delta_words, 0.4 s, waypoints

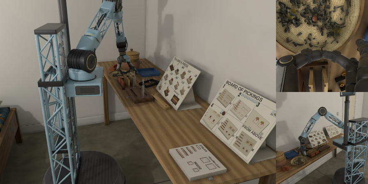R -109 689 2129, 12 99 4, 96 -12 25, 0, tips 0 -11 158, 30 95 177, 0 8 161, -30 95 176. Base. Camera 1520, 0 38 93, 100 -1 0

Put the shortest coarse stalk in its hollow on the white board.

R up 15 near 5 open 1t500504498i500500500m500492496r500500500 B500500501
